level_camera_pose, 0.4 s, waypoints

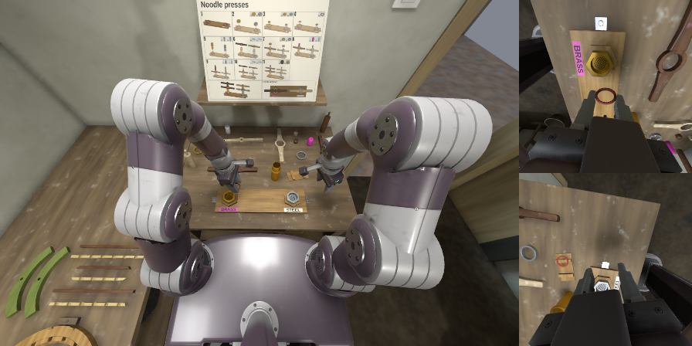R 249 594 337, 16 99 4, 32 -1 -95, 45. L -95 636 353, 18 98 -3, 16 0 99, 36. Base. Head 0 57. Camera 745, 0 84 54, 100 0 0
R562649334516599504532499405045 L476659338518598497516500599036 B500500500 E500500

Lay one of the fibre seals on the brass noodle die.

L468669334517598497518500598027 B501500500 E495499
